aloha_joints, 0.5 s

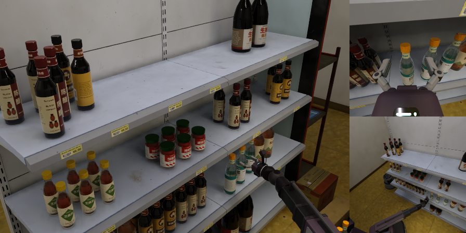R joints 78 59 105 -94 25 -87, 296 -787 262, 59 -81 -3, -81 -59 1, 70. Torso joints 297. Camera 645 664 1247, 1 -89 -45, -100 0 -1
[1.366, 0.059, 0.105, -1.632, 0.428, -1.525, 1.00, 0.297]

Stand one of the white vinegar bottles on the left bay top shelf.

[1.367, 0.059, 0.105, -1.587, 0.427, -1.566, 1.00, 0.239]
